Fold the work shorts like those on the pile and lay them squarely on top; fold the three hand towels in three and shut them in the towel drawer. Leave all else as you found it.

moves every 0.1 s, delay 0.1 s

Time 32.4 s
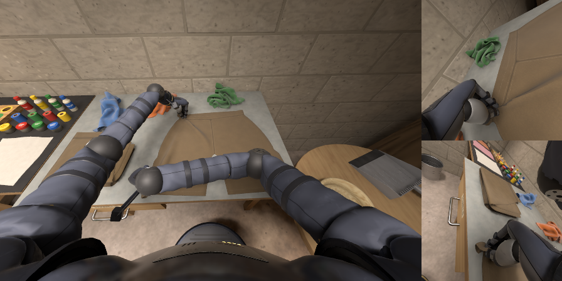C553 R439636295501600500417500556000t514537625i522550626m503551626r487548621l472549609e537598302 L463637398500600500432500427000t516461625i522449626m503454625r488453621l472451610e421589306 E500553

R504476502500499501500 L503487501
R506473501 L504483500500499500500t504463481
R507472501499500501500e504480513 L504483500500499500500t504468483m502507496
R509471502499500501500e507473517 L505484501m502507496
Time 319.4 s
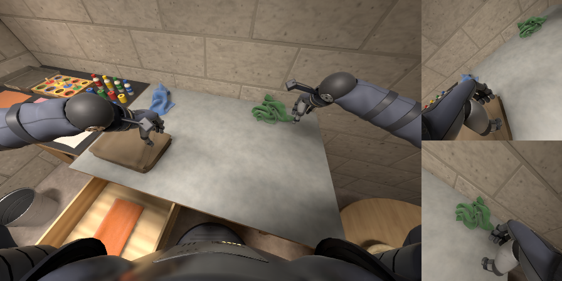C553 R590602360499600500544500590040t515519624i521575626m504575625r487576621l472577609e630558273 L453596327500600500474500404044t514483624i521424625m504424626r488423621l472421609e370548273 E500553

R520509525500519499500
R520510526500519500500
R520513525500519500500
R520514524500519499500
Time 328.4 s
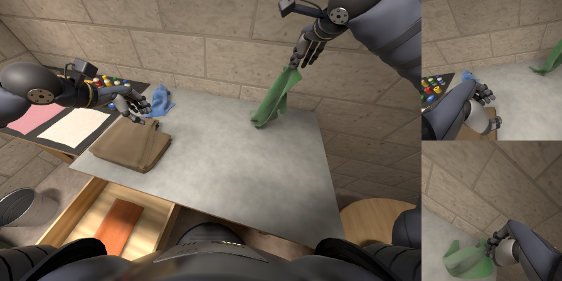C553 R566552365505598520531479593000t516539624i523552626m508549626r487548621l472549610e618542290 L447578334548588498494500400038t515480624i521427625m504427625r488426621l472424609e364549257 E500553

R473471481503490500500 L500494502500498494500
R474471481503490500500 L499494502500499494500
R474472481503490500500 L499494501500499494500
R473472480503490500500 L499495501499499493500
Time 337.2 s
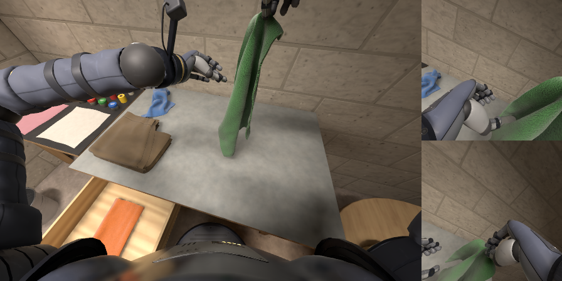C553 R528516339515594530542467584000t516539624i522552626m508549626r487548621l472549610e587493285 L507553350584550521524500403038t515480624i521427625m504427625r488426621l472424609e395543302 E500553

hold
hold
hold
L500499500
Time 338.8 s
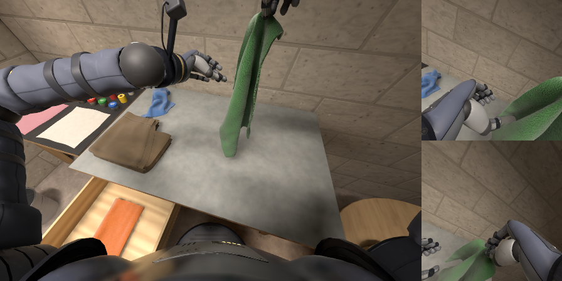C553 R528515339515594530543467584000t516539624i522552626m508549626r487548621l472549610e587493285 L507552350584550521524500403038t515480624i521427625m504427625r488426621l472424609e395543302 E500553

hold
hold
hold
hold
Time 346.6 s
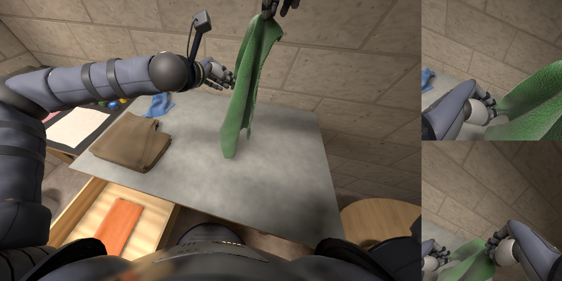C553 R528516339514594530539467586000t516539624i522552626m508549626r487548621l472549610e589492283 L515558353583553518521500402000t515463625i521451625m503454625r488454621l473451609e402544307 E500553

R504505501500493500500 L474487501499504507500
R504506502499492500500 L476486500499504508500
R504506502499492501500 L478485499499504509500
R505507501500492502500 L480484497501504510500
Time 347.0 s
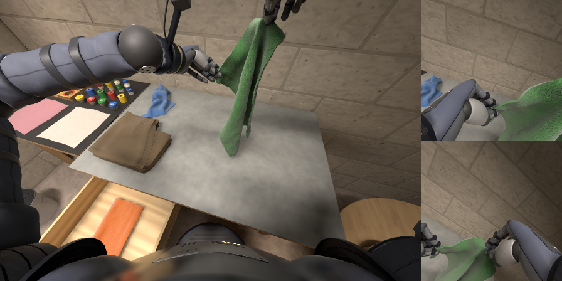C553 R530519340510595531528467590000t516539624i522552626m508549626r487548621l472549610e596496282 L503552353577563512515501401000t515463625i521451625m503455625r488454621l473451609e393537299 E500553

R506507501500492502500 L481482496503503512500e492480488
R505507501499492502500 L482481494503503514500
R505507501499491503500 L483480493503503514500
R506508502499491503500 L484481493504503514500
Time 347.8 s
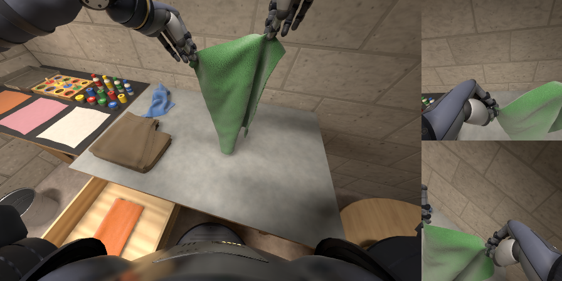C553 R533525341496595530509470595000t516539624i522553626m508549626r487548621l472549610e608506281 L488538349551585513504513401000t515462625i521451625m503455625r488454621l473451609e391524293 E500553

R504508502499492502500 L490484493505502513500
R504508502500493502500 L491485493506502513500
R504508503500493503500 L492487493506502513500
R504507503499493503500 L493488494505502512500e504485494
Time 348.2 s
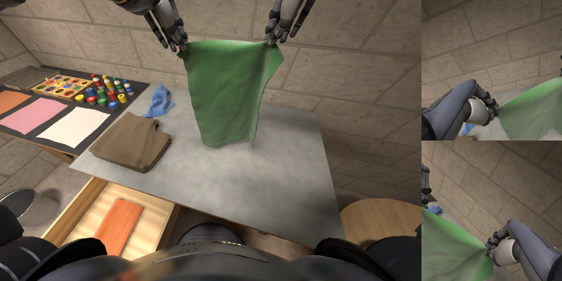C553 R535529342489595528498471596000t516539624i522553626m508549626r487548621l472549610e615514279 L483531346532593519497522402000t516462625i522451625m508453626r488454621l473451609e392517290 E500553

R504507502499494502500 L494489494505502511500
R504506502500496502500 L494491495504501509500
R504505502500497501500 L495494497503500507500
L496497499501500504500
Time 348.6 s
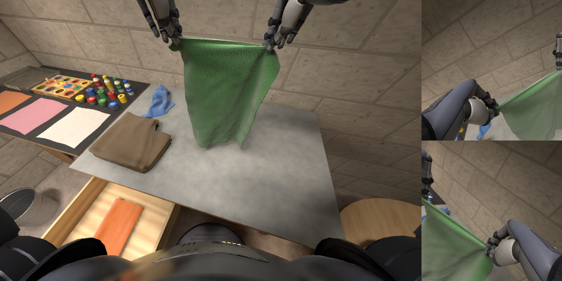C553 R535532343483595526491472596000t517539624i522553626m508549626r487548621l472549610e618517279 L481528344520595525491527404000t517462625i522450625m508453626r488454621l473451609e393513288 E500553

hold
L496499501
hold
hold
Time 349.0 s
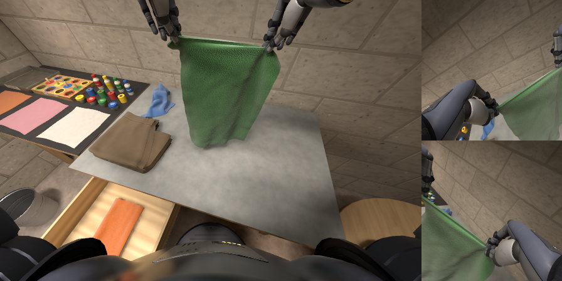C553 R535532343482595526490472595000t517539624i522553626m508549626r487548621l472549610e618518279 L481527343517595525489527404000t517462625i522450625m508453626r488454621l473451609e394512288 E500553

hold
hold
hold
R503501506499500499500 L497500506
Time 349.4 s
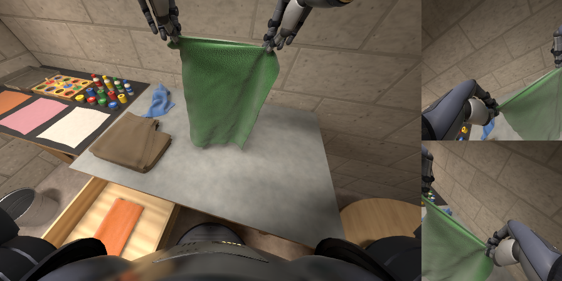C553 R535532343482595526490472595000t517539624i522553626m508549626r487548621l472549610e618518279 L481527343517595525489527404000t517462625i522450625m508453626r488454621l473451609e394512288 E500553

R502502511 L497500512500500500500
R502503515 L498501515
R502503515500500499500 L498501515501501499500
R502502514 L499501514
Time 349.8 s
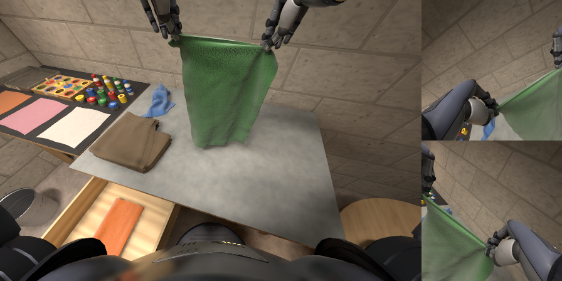C553 R535533348482595525489473596000t517539624i522553626m508549626r487548621l472549610e617519281 L481528348517595525489527404000t517462625i522450625m508453626r488454621l473451609e395513290 E500553

R501502514 L498501514
R501502514500499499500 L499501514500501500500
R501502513 L499501514
R501501509500500500500 L499501509
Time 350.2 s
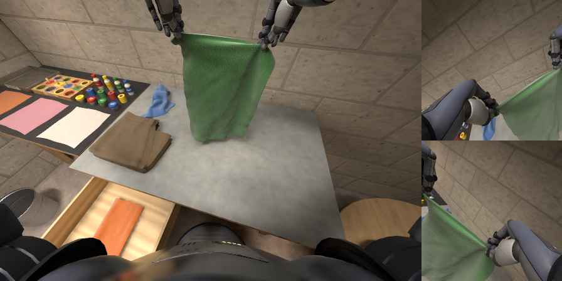C553 R534534353483595525487473595000t517539624i522553626m508549626r487548621l472549610e616519283 L481528353517595526488528405000t517462625i522450625m508453626r488454621l473451609e396514292 E500553

hold
hold
hold
hold
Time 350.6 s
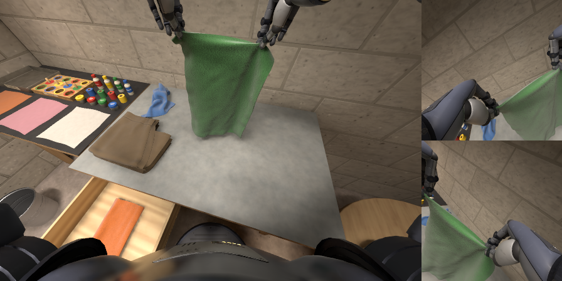C553 R534534355482595525487473595000t517539624i522553626m508549626r487548621l472549610e615519284 L481528355517595526487528405000t517462625i522450625m508453626r488454621l473451609e397515293 E500553

hold
hold
hold
hold
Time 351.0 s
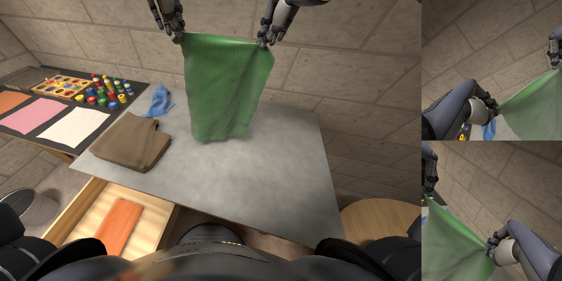C553 R534534355482595525487473595000t517539624i522553626m508549626r487548621l472549610e615519284 L481528355517595526487528405000t517462625i522450625m508453626r488454621l473451609e397515292 E500553

hold
hold
hold
hold
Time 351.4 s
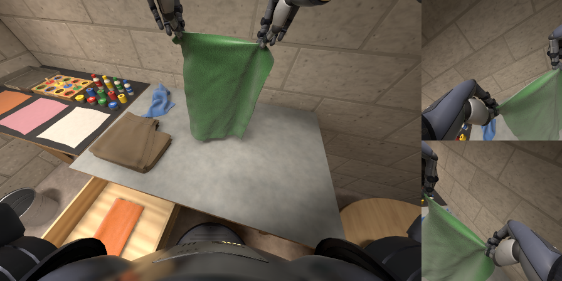C553 R534534355482595525487473595000t517539624i522553626m508549626r487548621l472549610e615519284 L481528355517595526487528405000t517462625i522450625m508453626r488454621l473451609e397515293 E500553

hold
hold
hold
hold
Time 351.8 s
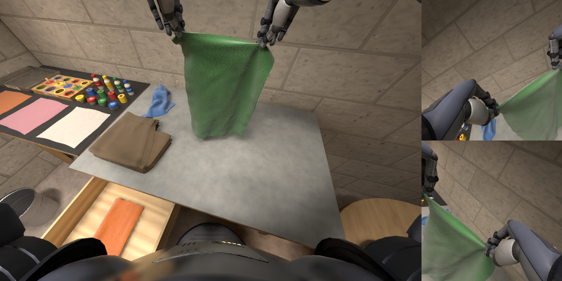C553 R534534355482595525487473595000t517539624i522553626m508549626r487548621l472549610e615519284 L481528355517595526487528405000t517462625i522450625m508453626r488454621l473451609e397515293 E500553

hold
hold
hold
hold
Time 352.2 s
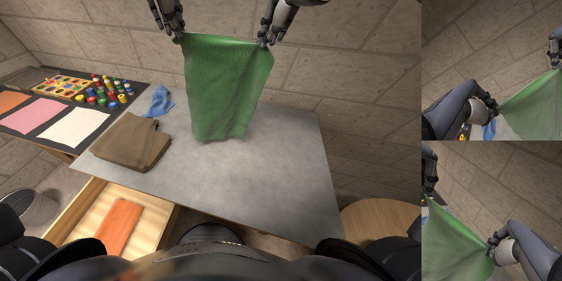C553 R534534355482595525487473595000t517539624i522553626m508549626r487548621l472549610e615519284 L481528355517595526487528405000t517462625i522450625m508453626r488454621l473451609e397515293 E500553

hold
hold
hold
hold
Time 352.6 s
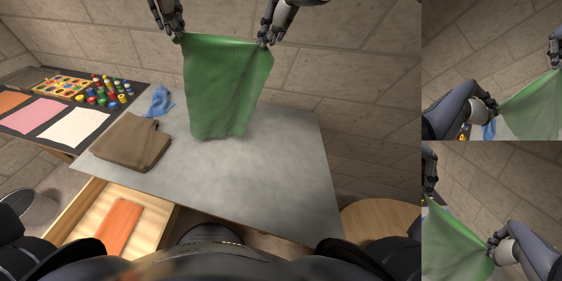C553 R534534355482595525487473595000t517539624i522553626m508549626r487548621l472549610e615519284 L481528355517595526487528405000t517462625i522450625m508453626r488454621l473451609e397515293 E500553

hold
hold
hold
hold
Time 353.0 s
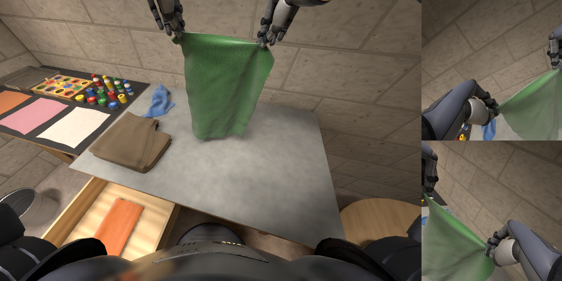C553 R534534355482595525487473595000t517539624i522553626m508549626r487548621l472549610e615519284 L481528355517595526487528405000t517462625i522450625m508453626r488454621l473451609e397515293 E500553

hold
hold
hold
hold
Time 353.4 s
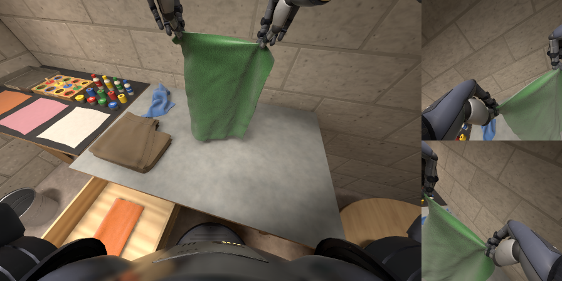C553 R534534355482595525487473595000t517539624i522553626m508549626r487548621l472549610e615519284 L481528355517595526487528405000t517462625i522450625m508453626r488454621l473451609e397515293 E500553

hold
hold
hold
hold
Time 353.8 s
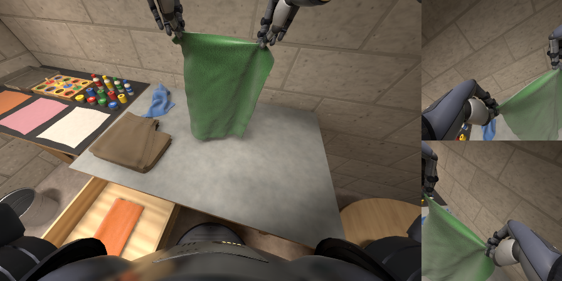C553 R534534355482595525487473595000t517539624i522553626m508549626r487548621l472549610e615519284 L481528355517595526487528405000t517462625i522450625m508453626r488454621l473451609e397515293 E500553

hold
hold
hold
hold
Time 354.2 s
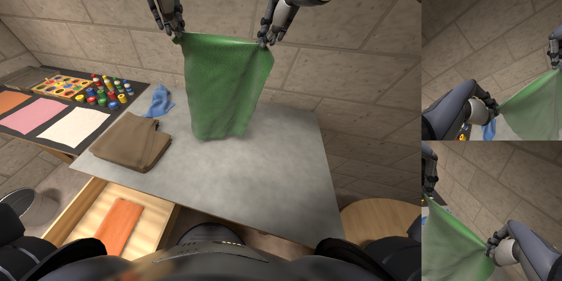C553 R534534355482595525487473595000t517539624i522553626m508549626r487548621l472549610e615519284 L481528355517595526487528405000t517462625i522450625m508453626r488454621l473451609e397515293 E500553

hold
hold
hold
hold
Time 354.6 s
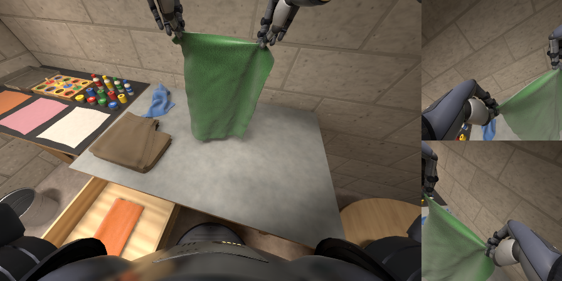C553 R534534355482595525487473595000t517539624i522553626m508549626r487548621l472549610e615519284 L481528355517595526487528405000t517462625i522450625m508453626r488454621l473451609e397515293 E500553

hold
hold
hold
hold
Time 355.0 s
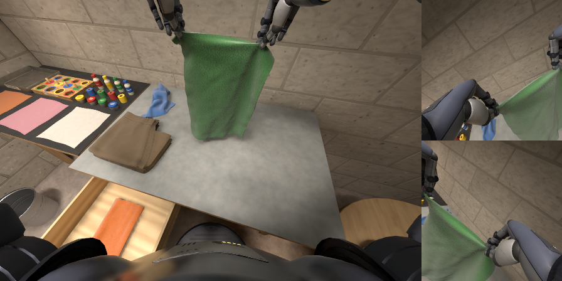C553 R534534355482595525487473595000t517539624i522553626m508549626r487548621l472549610e615519284 L481528355517595526487528405000t517462625i522450625m508453626r488454621l473451609e397515293 E500553

hold
L499500501500499501500
R501500500501500499500 L499499501499499504500
L500499501499499507500
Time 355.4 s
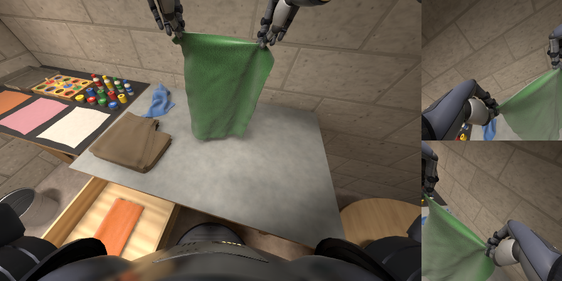C553 R534534355483595525487472595000t517539624i522553626m508549626r487548621l472549610e615519284 L481528355515596525487527405000t517462625i522450625m508453626r488454621l473451609e398514293 E500553

R502500499502500500500 L501500500499498509500
R502500499502500500500 L501500500498497511500e515486501
R502500499502500499500 L502500500498497512500
R501500500503500499500 L502500501498498512500
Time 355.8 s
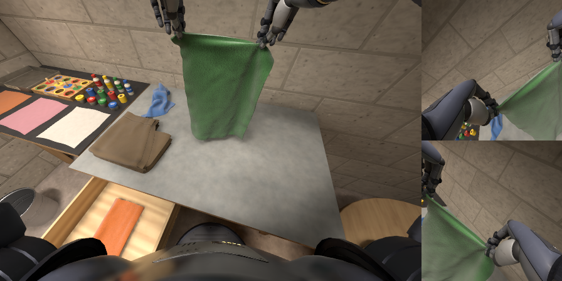C553 R534534355482595527486470594000t517539624i522553626m508549626r487548621l472549610e616520284 L481528355501597523486523404000t517462625i522450625m508453626r488454621l473451609e402510294 E500553

R501500500503500499500 L501501501498498512500
R501501500502500499500 L500500501498497512500
R501501499502500499500 L501500500499497512500
R502500499502500500500 L501501500499497511500
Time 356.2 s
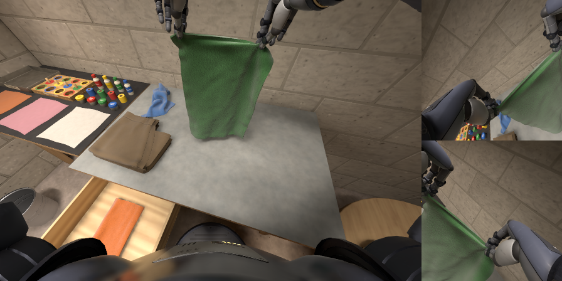C553 R534534355483594531485467593000t517539624i522553626m508549626r487548621l472549610e616520283 L482528355484597520486518403000t517462625i522450625m508453626r488454621l473451609e410505295 E500553

R502500500502500500500 L501501501498498510500
R501500500502500499500 L500501501498498508500
R501500500 L499501501499498506500
R501499500501500500500 L498501500500499504500
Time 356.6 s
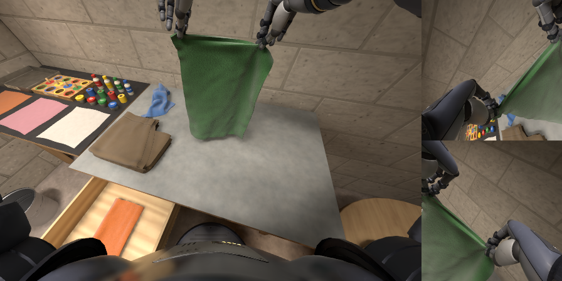C553 R534534354484593533484464592000t517539624i522553626m508549626r487548621l472549610e617521283 L482529355470594517486514402000t517462625i522450625m508453626r488454621l473451609e418502296 E500553

hold
hold
L499500501
hold
hold
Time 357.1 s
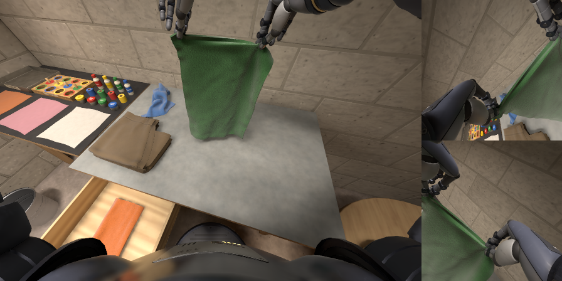C553 R534534354483593534484463592000t517539624i522553626m508549626r487548621l472549610e617521283 L482529355468593518486514402000t517462625i522450625m508453626r488454621l473451609e418501296 E500553

hold
hold
R502500506498500499500 L498500506500500499500
R502500512496500500500 L498501512499501498500
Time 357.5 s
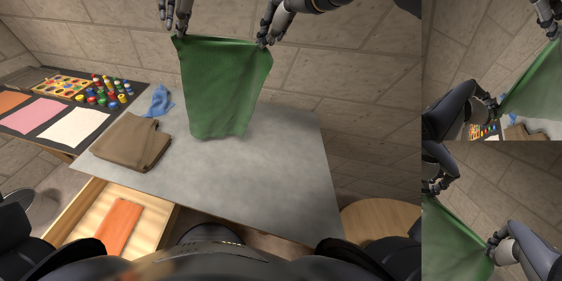C553 R534534355483593534484464592000t517539624i522553626m508549626r487548621l472549610e617521283 L482528355468593518486514402000t517462625i522450625m508453626r488454621l473451609e418502296 E500553

R501502517493500500500 L498502516498501498500e501503503
R501503518491500500500 L498503517498501497500
R502505515490499500500 L498503515498501496500
R502506511490499500500 L498504511497502496500
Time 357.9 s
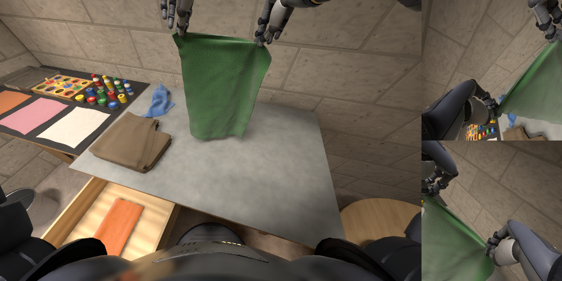C553 R534535361482596523483474595000t517539624i522553626m508549626r487548621l472549610e613521287 L482529361472595516485512402000t517462625i522450625m508453626r488454621l473451609e419503298 E500553

R501509505491499499500 L498507504497501497500
R502512499492499499500e497499502 L498512498496500499500
R502517491493500498500 L499518491495499500500
R502521485493500498500 L499522486494498501500
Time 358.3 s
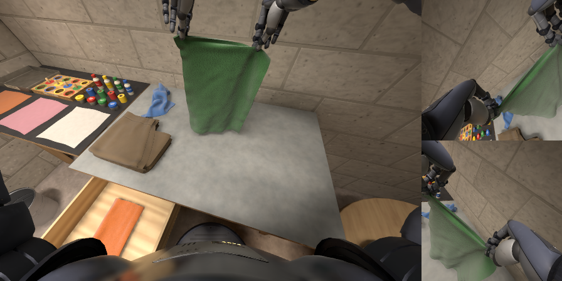C553 R534539362482598512481485597000t517539624i522553626m508549626r487548621l472549610e611521289 L482532362475596512484508402000t517462625i522450625m508453626r488454621l473451609e418505299 E500553

R502522483493499498500 L499521483493498501500
R502519483493499498500 L499519483493498501500
R502516483493499498500 L499517482493498500500e497501500
R501516483493499498500 L498517481493497501500
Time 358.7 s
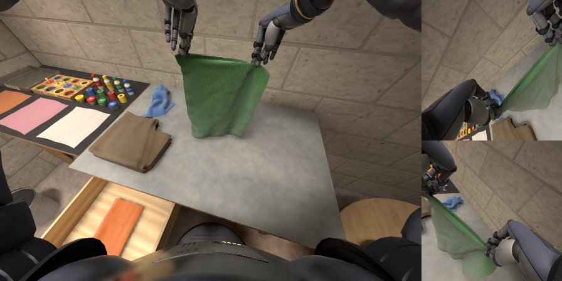C553 R534547355484599502480495598000t517539624i522553626m508549626r487548621l472549610e613522288 L482540355474597502486498401000t517462625i522450625m508453626r488454621l473451609e417507300 E500553

R501516482493499498500 L498516481493497501500
R502516482493500498500 L499517481493498501500
R502516482494500499500 L499517481494498501500
R501517481495500499500 L499517481495499501500
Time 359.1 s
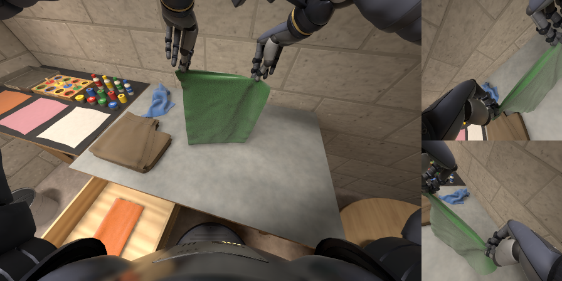C553 R534555346486599492479505598000t517539624i522553626m508549626r487548621l472549610e615525287 L482548345473596491489488401000t517462625i522450625m508453626r488454621l473451609e416509301 E500553

R501517481495499498500 L498517481496499500500
R502517481495499498500e505501495 L498518481496498500500
R502517481495500499500 L498518481496498501500
R501517481496500499500 L499518481495499501500
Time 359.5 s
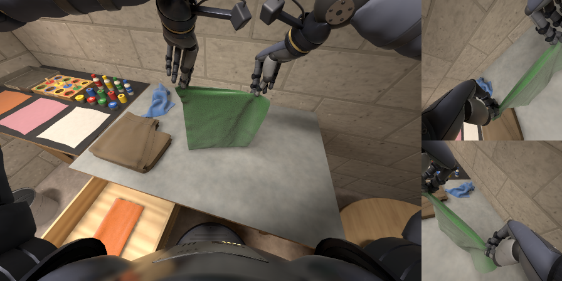C553 R534561339488598486477511597000t517539624i522553626m508549626r487548621l472549610e617526286 L482554338473595486490483402000t517462625i522450625m508453626r488454621l473451609e414510301 E500553

R502517481496500498500 L499518481495499501500e497503500
R502517481495500498500 L499518482496498500500e498502500
R501518481495499499500 L499517482496498500500
R501518481496499499500 L499518482496499500500
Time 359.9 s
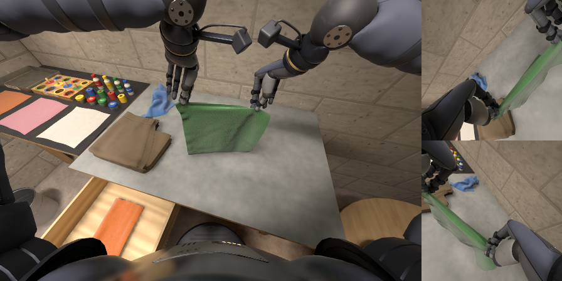C553 R534569330489597479477518596000t517539624i522553626m508549626r487548621l472549610e619528284 L482563329472594479493477403000t517462625i522450625m508453626r488454621l473451609e414512301 E500553

R502518481497500498500 L499518482496499501500
R502517482497500498500 L499518482496499501500
R502517482496500499500 L499517482497499501500
R501515484496500499500 L499516484497499500500
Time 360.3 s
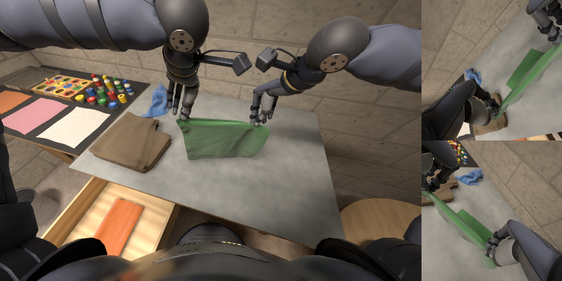C553 R534576322490596475477522595000t517539624i522553626m508549626r487548621l472549610e621531283 L482570321471592474494471404000t517462625i522450626m508453626r488454621l473451609e414514303 E500553

R501512487 L499513487497499500500
R502509491498500499500 L498509491
R502506495 L499505495
hold
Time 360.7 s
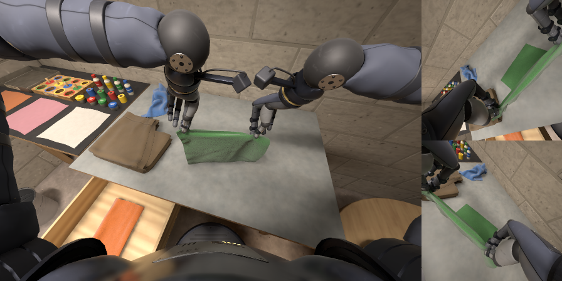C553 R534581317491595472476526594000t517539624i522553626m508549626r487548621l472549610e622532282 L482574317471592472494469405000t517462625i522450626m508453626r488454621l473451609e414515303 E500553

hold
hold
R501500500
hold
hold
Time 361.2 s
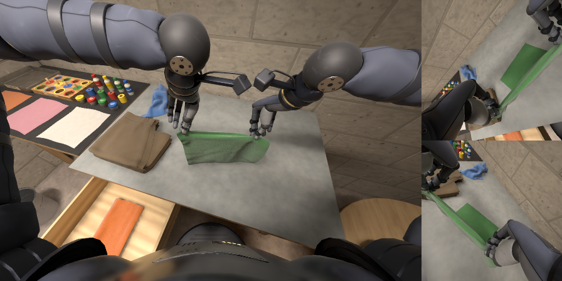C553 R534581317491595471476526594000t517539624i522553626m508549626r487548621l472549610e622532283 L482574316471592472494469405000t517462625i522450626m508453626r488454621l473451609e414515303 E500553

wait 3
R502502505500498499500 L498503502499498500500
R501505510500497499500 L499506504499497500500
R501508516500496499500 L499509507500496500500
R501510519500495499500e496502506 L499511511500495501500
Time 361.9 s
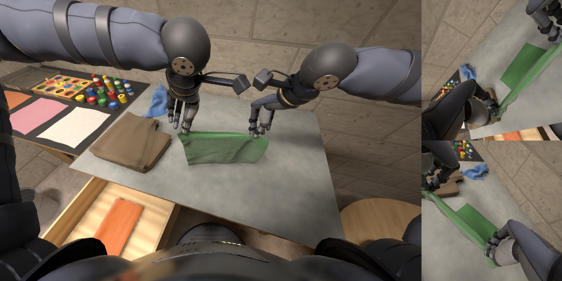C553 R534582319492595471474526593000t517539624i522553626m508549626r487548621l472549610e621533284 L482576318472591470497468405000t517462625i522450626m508453626r488454621l473451609e414516304 E500553

R501512521500495500500 L498513513499494501500
R501513522500495500500 L498515514499495500500
R501516522 L498516517500497500500
R501517521 L498517519e501508504
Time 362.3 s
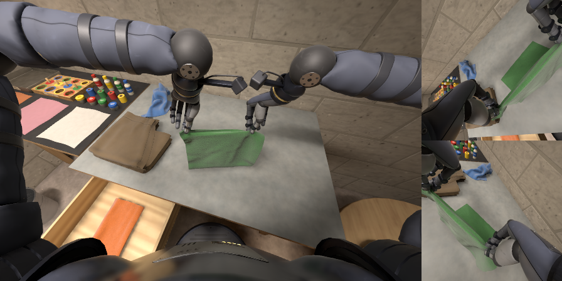C553 R534588329494595470467526591000t517539624i522553626m508549626r487548621l472549610e619536288 L482582324474591468504468405000t517462625i522450626m508453626r488454621l473451609e415520307 E500553

R501517520 L498518520e501508504
R501517520 L498518521
R501518519 L497518522
R501518519 L497519522
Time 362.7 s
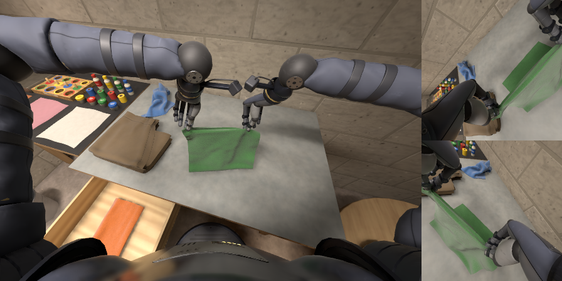C553 R533594336494595470467526591000t517539624i522553626m508549626r487548621l472549610e617538291 L482588332474591468504468405000t517462625i522450626m508453626r488454621l473451609e416522308 E500553

R501518519 L497519521
R501518519501500499500 L497519520501500500500
R501518518e493505508 L497519520
R501517518502500500500e493503507 L497519520502500500500
